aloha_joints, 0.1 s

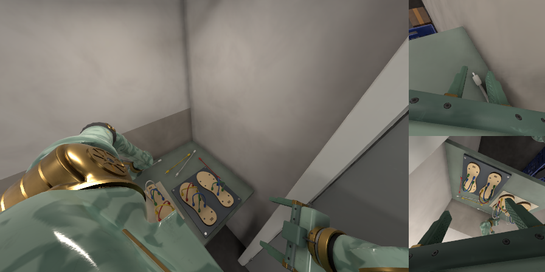R joints 75 32 -90 134 71 -68 7, 310 37 306, 18 63 -76, -83 -32 -46, 100. L joints 28 74 -93 65 82 -72 -4, 80 706 35, -55 49 -68, 66 75 0, 35. Torso joints 463. Base. Head 46 39. Camera 90 61 708, 54 56 -63, 72 -70 0
[0.486, 1.283, -1.616, 1.133, 1.436, -1.262, -0.078, 0.32, 1.308, 0.554, -1.575, 2.335, 1.233, -1.187, 0.118, 0.91, 0.463, 0.000, 0.000, 0.000, 0.799, 0.682]

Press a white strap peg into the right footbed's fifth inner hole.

[0.470, 1.214, -1.610, 1.025, 1.448, -1.232, -0.121, 0.32, 1.308, 0.554, -1.575, 2.336, 1.233, -1.187, 0.119, 0.91, 0.463, 0.000, 0.000, 0.000, 0.798, 0.682]
